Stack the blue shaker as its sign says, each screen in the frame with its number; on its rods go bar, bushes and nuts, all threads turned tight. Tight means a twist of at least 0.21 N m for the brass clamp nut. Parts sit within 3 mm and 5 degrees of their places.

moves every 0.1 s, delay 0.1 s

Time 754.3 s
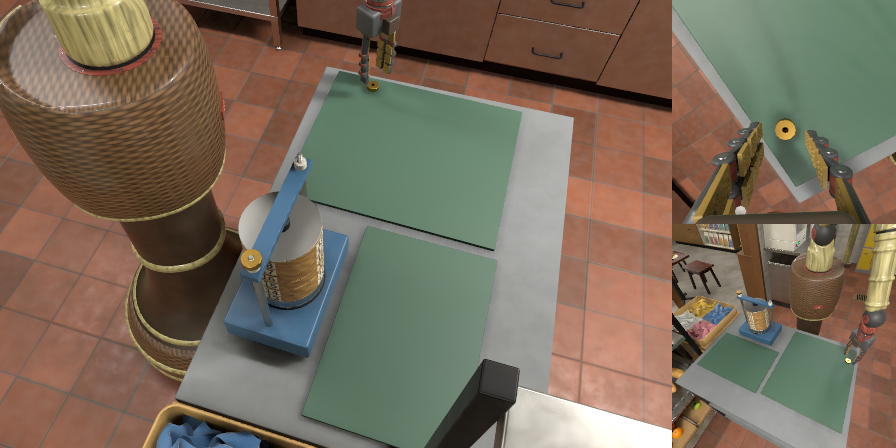C557 R516720504500600500427500431050e470558485

hold
R499503499
R498508499
R497515498
R498519498500500500460
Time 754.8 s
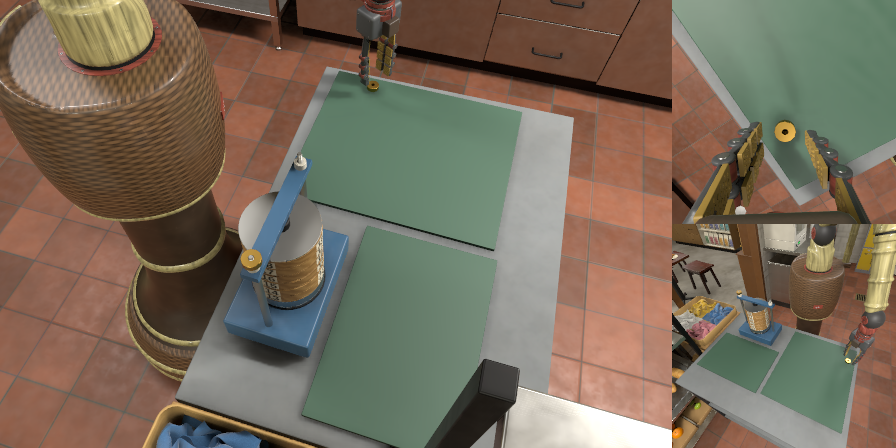C557 R516722504500600500427500431050e472561485

R498518498500500500460
R499512499500500499460
R499505499
R498500499500500500460
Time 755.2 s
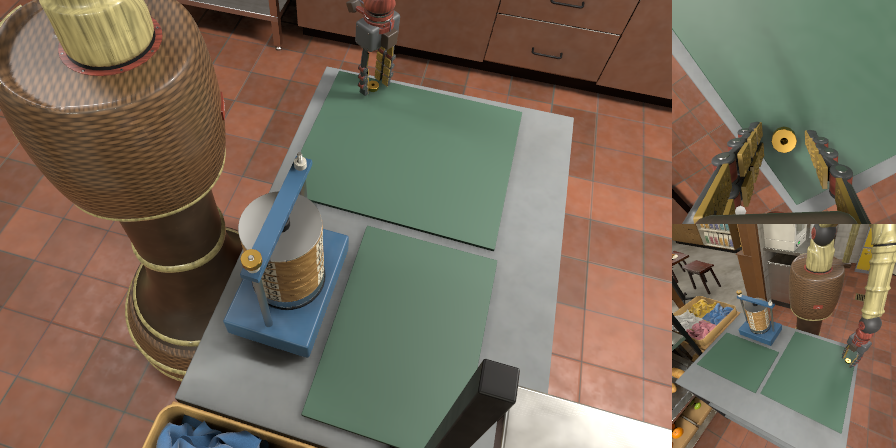C557 R516729504500600500427500431049e474565486

R499498499500500500460
R499498499500500500465
hold
hold
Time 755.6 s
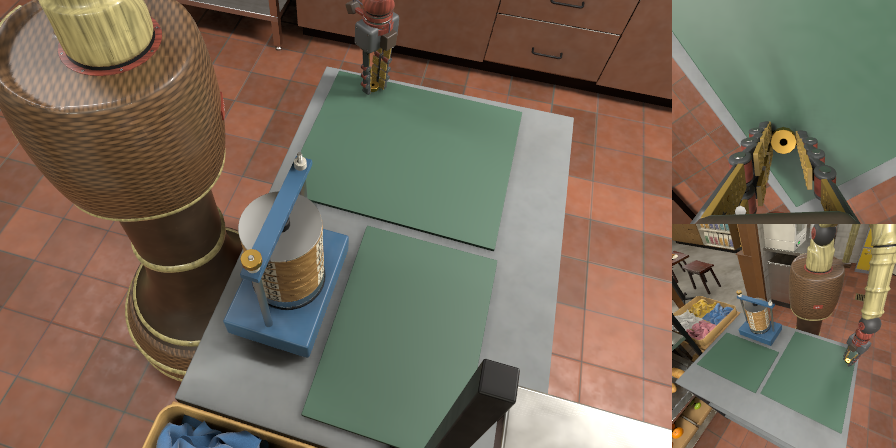C557 R516730504500600500427499431028e474566486

R499491499
R499482498
R497472490500495500500
R493466478500488500500
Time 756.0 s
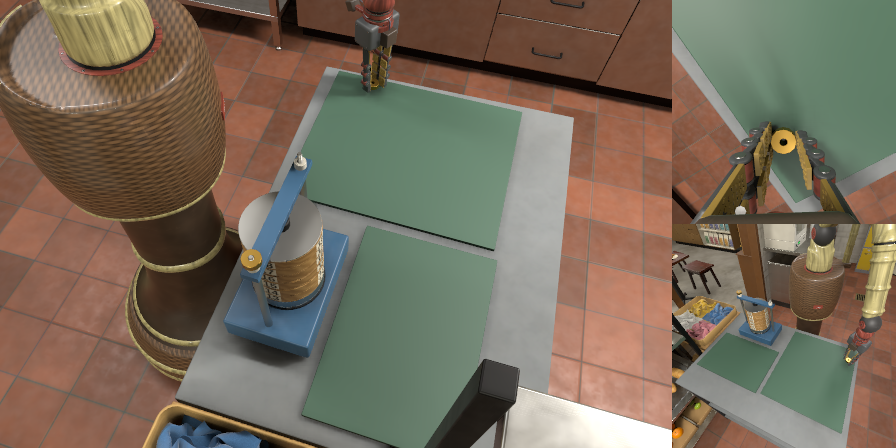C557 R516725503500600500428500431028e472560485

R488463463500479500500
R484462453500472500500
R482462447500468501500
R482461446499467501500
